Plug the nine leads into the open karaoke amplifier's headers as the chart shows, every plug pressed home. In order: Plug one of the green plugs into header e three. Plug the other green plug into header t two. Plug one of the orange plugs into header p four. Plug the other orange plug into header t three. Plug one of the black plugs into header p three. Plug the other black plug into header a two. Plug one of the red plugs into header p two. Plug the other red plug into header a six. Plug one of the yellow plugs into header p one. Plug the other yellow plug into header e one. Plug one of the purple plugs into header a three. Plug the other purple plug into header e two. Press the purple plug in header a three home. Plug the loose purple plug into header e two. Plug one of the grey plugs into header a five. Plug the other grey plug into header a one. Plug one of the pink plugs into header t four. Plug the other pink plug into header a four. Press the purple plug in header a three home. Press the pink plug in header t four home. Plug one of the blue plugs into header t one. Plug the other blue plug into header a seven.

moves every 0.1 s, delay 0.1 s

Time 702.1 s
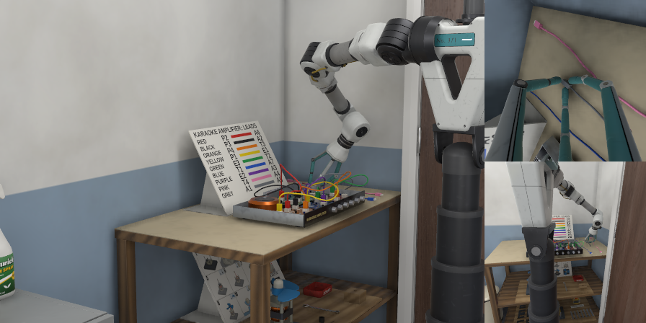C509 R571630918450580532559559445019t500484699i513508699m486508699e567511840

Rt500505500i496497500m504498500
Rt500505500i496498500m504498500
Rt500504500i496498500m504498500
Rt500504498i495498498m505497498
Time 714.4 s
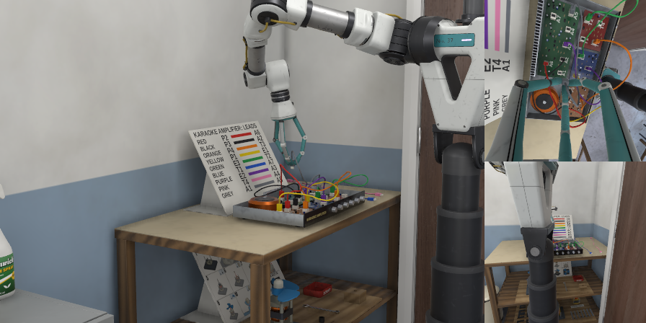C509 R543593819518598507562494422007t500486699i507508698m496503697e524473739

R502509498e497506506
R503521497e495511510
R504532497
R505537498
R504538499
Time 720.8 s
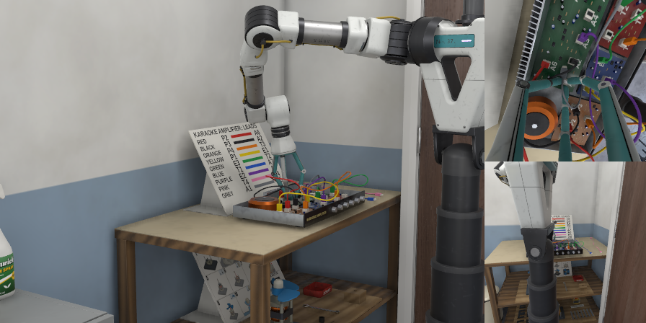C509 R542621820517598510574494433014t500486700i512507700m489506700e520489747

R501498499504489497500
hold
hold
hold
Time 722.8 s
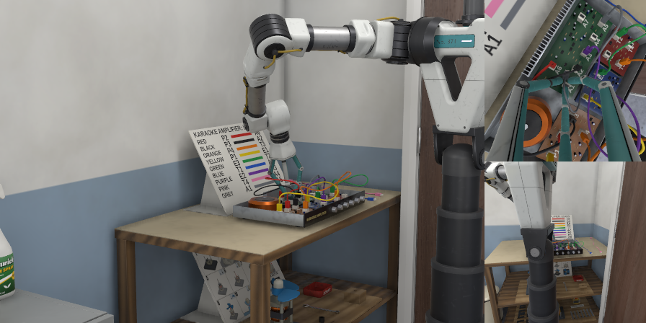C509 R542619821517592536586504448013t500487700i511506700m489506700e524495726

hold
R502498500503500498500
R501497500506501495500e513535468
R501496499509501493500e522552454
R501496498511500492500e528559452
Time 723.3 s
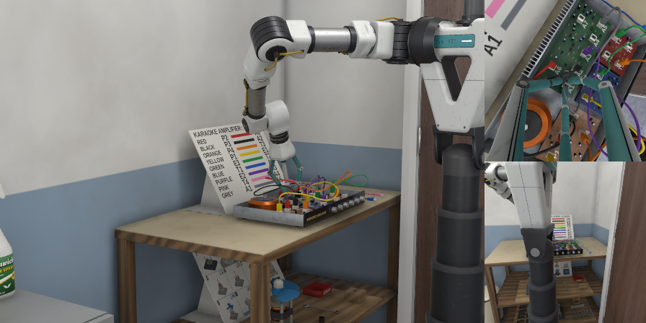C509 R542619822519591538585504448013t500487700i511506700m489506700e525499722

R502497498509500493500e526553463
R502498499507500495500
R501499500504500497500
hold
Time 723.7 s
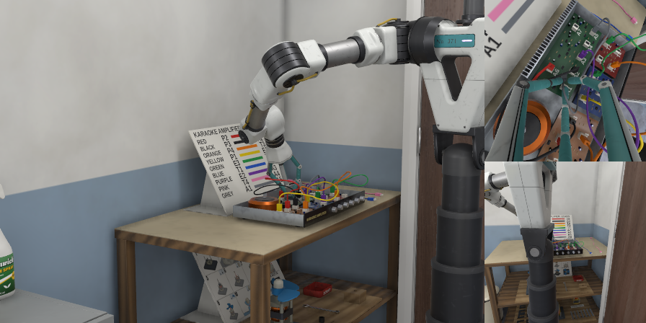C509 R542618822527584547586502448013t500487700i511506700m489506700e533515708

R501499500
hold
hold
Rt500501500i499499500m502499500
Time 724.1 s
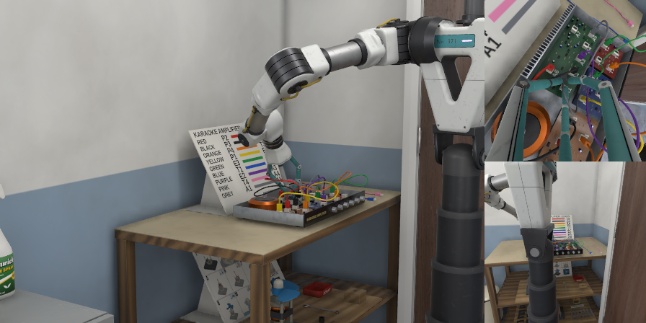C509 R542618822528583548586501448013t500487700i511506700m489506700e534517707

Rt500503499i496498499m504498499
hold
Rt500503500i496498499m503498499
Rt500502500
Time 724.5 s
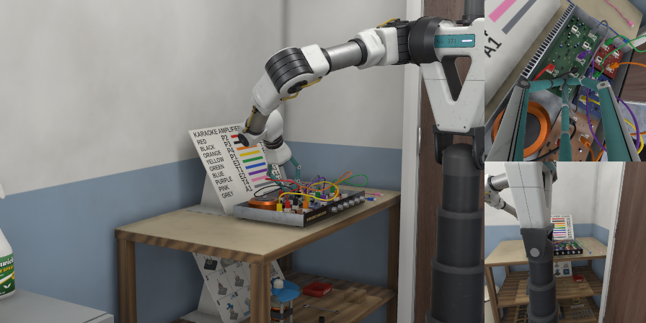C509 R542618822528583548586502448006t500490699i508505699m492504699e534517707

Rm502499499
Rt500502499i499499499m503498499
hold
Ri499499500
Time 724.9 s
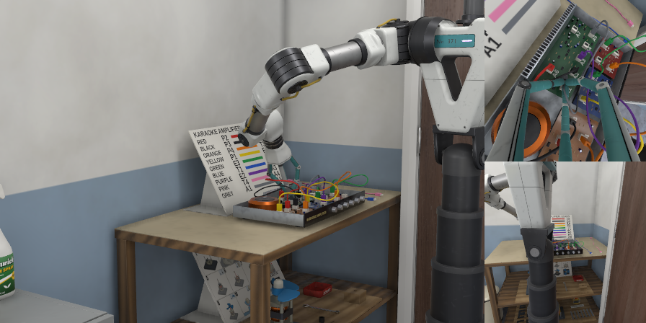C509 R542618822528583548586502448003t500491699i506503698m493504699e534517707

hold
Rt500502500i498499500m503498499
R502496500500501501500t500503499m504498499
R502492500498502502500i498499499m504497499e499499504
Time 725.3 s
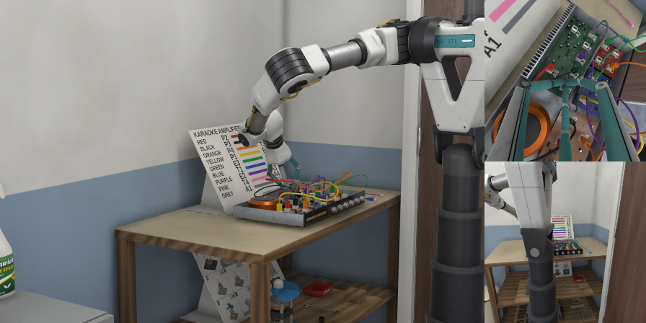C509 R542618822528583548586502448002t500491699i505503698m493504699e534517707

R502488501495504504500i498499499e493492511
R503486502492505506500e486482520
R504488502490506508500
R504490502490507508500
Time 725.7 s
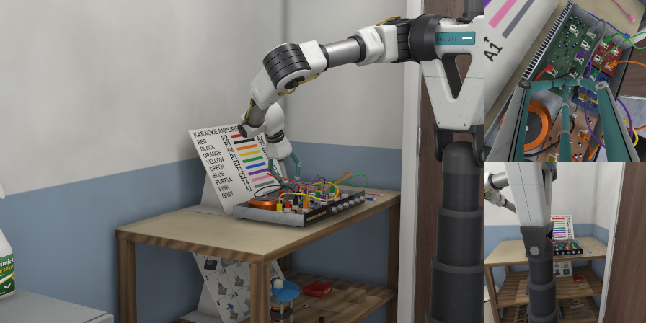C509 R542615822526587542583503445001t500492699i505502698m494504699e533514709

R503492501490507508500
R504493501490507508500
R504493501490506508500
R504494502490506507500
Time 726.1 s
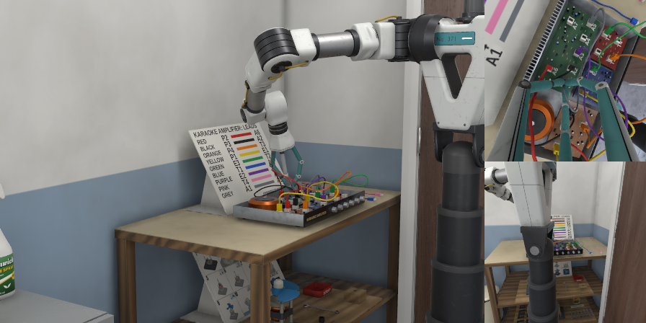C509 R543613821520593531578504438001t500492699i505502698m494504699e527504718

R504494502491506507500
R504495501491507507500
R504496501491506508500
R504496501490506508500
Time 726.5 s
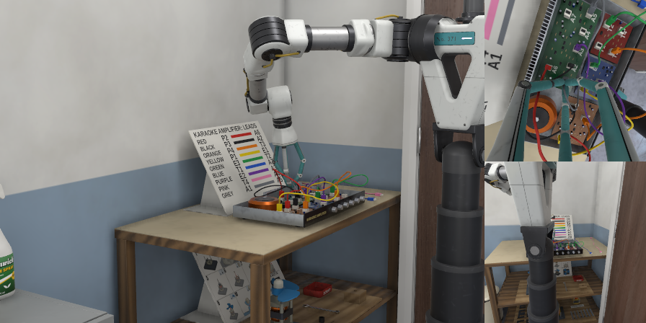C509 R543612821514597520574503432001t500492699i505502698m494504699e523496729

R504497502490506508500
R504497502490507508500
R505498501488508509500e494483551
R506498502486510511500
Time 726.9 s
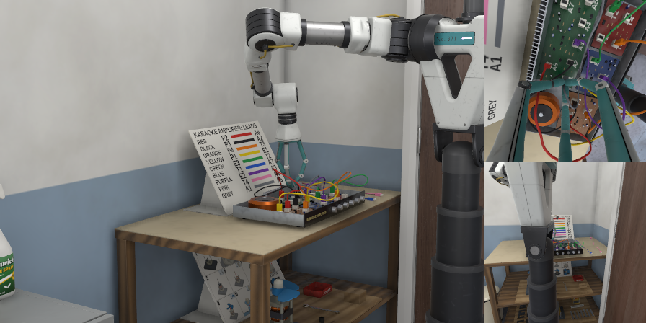C509 R543611821506599509568502427001t500492699i505502698m494504699e520490740

R507499502484511513500
R507499503485510513500
R505499501489507509500
R503499500494504505500
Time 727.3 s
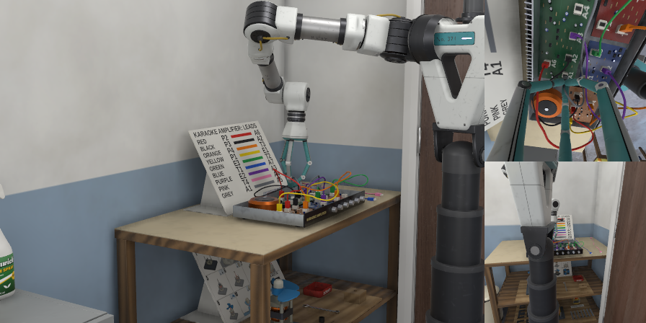C509 R544611821493599492559498420001t500492699i505502698m494504699e519484759

hold
hold
hold
hold
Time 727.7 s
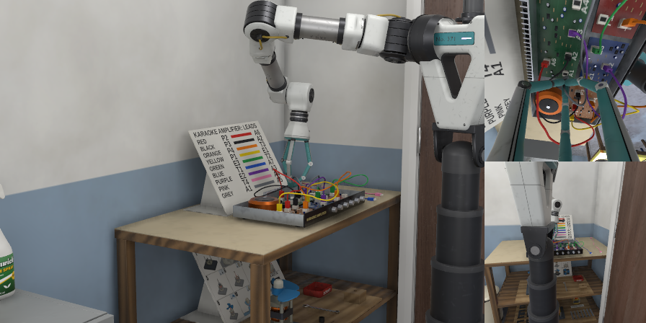C509 R544611820490599489558497418001t500492699i505502698m494504699e520483765

hold
hold
Rt500507498i494497498m509495497
Rt500508497i492495496m511494495
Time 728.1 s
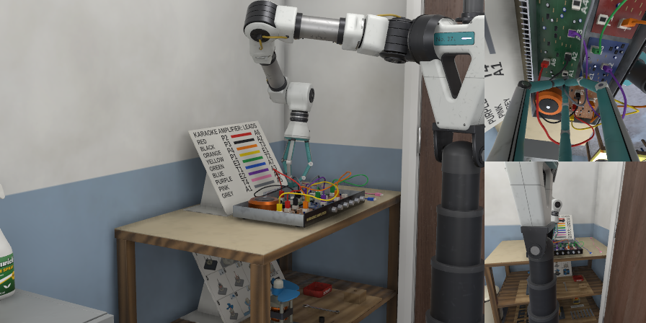C509 R544611820490599489558497418001t500492699i504502698m494504699e520483765

Rt500508497i491495496
R502499500500501500500t500508497m511493495
R502498499502506500500
R503498498504512501500
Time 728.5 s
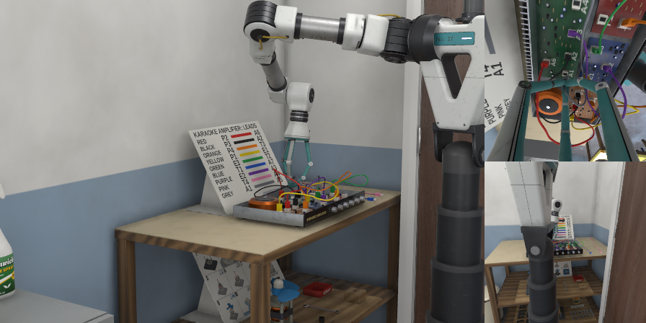C509 R544611820490599489557497418000t500493698i504502698m495503699e520483765

R502498497505515501500
R503498497505515501500
R502499497505514501500
R502499497505513501500
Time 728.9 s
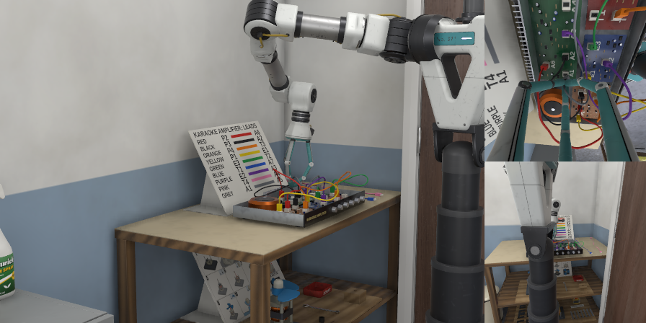C509 R544611820488599496544502410000t500493698i504502698m495503699e520482762

R502499497506515501500
R502498497506516501500
R502498498504513501500
R502498498502507501500
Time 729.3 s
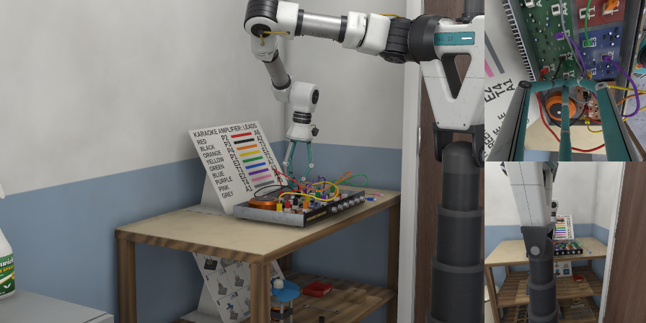C509 R544611820487599504528508404000t500493698i504502698m495503699e520481758

hold
hold
hold
R500500501i492495497m510494496
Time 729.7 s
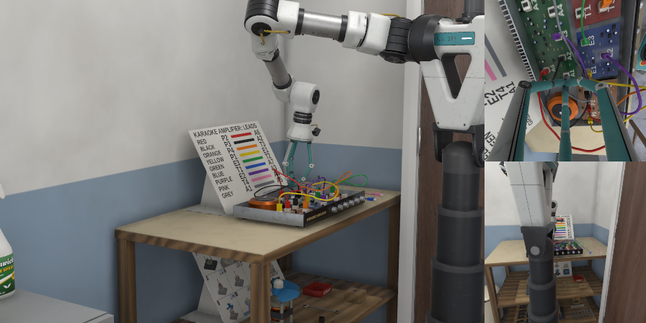C509 R544611820487599506524509403000t500493698i504502698m495503699e520480757

R498501501t500507498i493496497m509494496
R498502502m508495497
R499502501t500506498i494496498
R501502500
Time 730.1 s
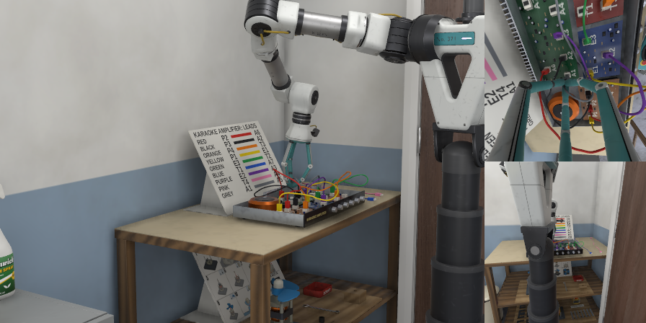C509 R543612820487599506524509403000t500493699i504503698m495504699e520480757

R502502500
R502502500
R501502500m507495497
R501502500i495497498
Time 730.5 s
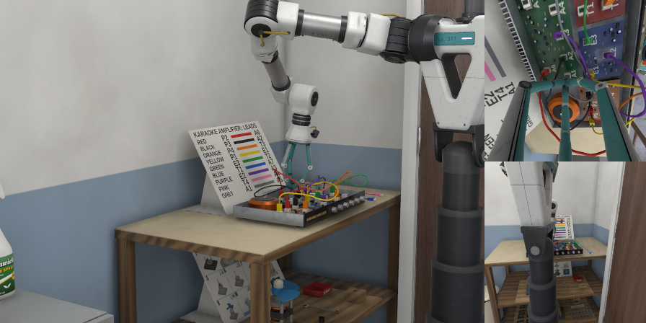C509 R543613820487599506524509403000t500493699i504503698m495504699e520481757

hold
R502501500
hold
hold
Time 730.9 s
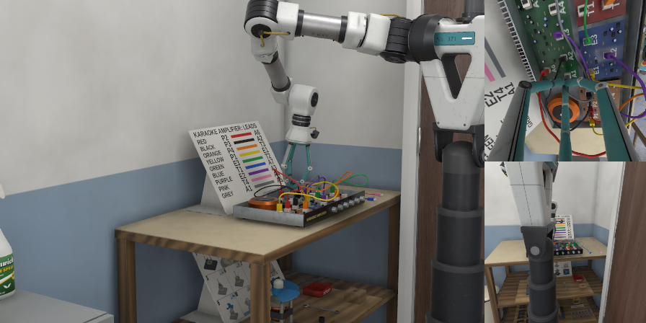C509 R543613820487599506524509403000t500493699i504503698m495504699e520481758

hold
hold
R500500500500495498500t500504499i496497499m506496498
R500500500500489495500i497498499m505496498
R499501500499484493500t500503499m504497498
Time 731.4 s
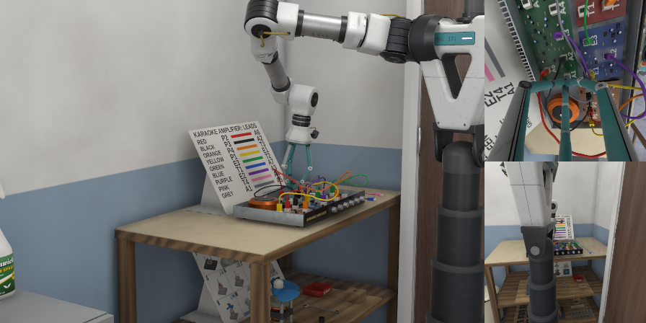C509 R543613820488599506527509404000t500493699i504503698m494504699e520481758

R499502500499481492500i498498499
R499502501498479493500
R499503501498478493500m504497499
R499503501498479494500t500502500i498499500
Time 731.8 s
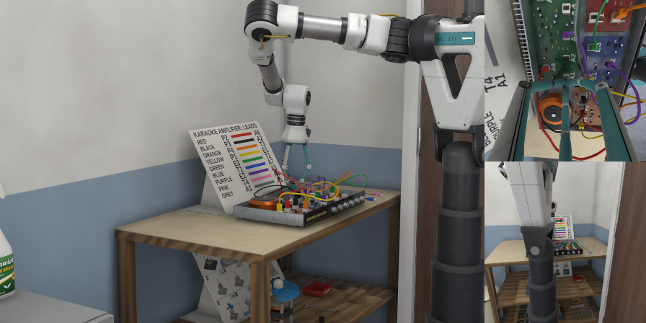C509 R543613820495600503547505412000t500493698i504503698m494504699e520484755

R500504500499481495500
R500504500499485497500
R501504500500489499500m503497499
hold
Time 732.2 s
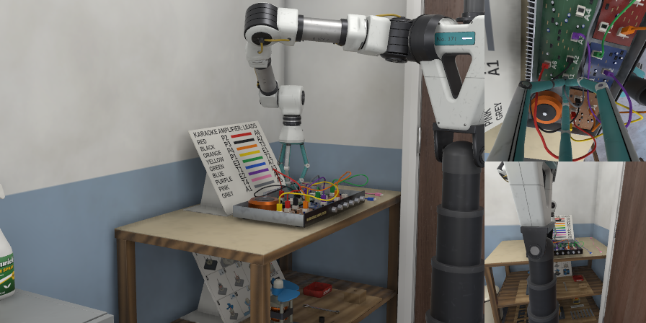C509 R543614820500600500563500423001t500493698i504503699m494505699e519486753

Ri498499499
hold
R501502500500499500500
hold
hold
